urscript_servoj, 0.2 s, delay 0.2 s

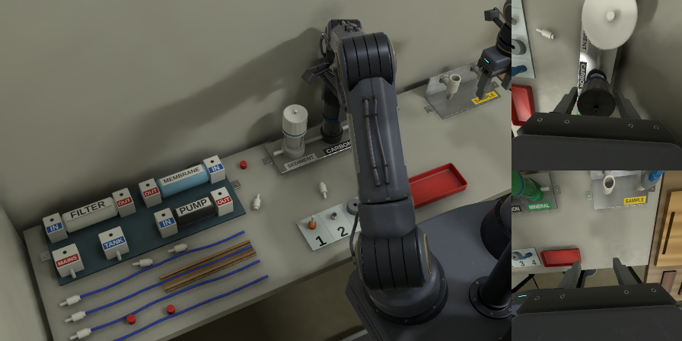R joints -41 12 -50 115 -13 55 -1, 371 -273 223, 0 0 -100, 0 -100 0, 60. L joints -27 57 -13 74 -10 57 118, 550 32 126, 0 0 -100, 100 5 0, 70. Torso joints 568. Base. Camera -337 638 1281, 55 -24 -80, -41 -91 0
servoj([-0.7218, 0.2140, -0.8729, 2.0044, -0.2193, 0.9640, -0.0173]) # right
rq_move(115) # right
servoj([-0.4757, 0.9874, -0.2275, 1.2918, -0.1669, 0.9992, 2.0582]) # left
rq_move(94) # left
set_torso([0.568])
set_base([0.000, 0.000, 0.0000])

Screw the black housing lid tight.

servoj([-0.7210, 0.2147, -0.8726, 2.0041, -0.2184, 0.9638, -0.0181]) # right
servoj([-0.4929, 0.9913, -0.2556, 1.2903, -0.1392, 0.9985, 2.1646]) # left
rq_move(138) # left
set_base([0.000, 0.000, 0.0001])
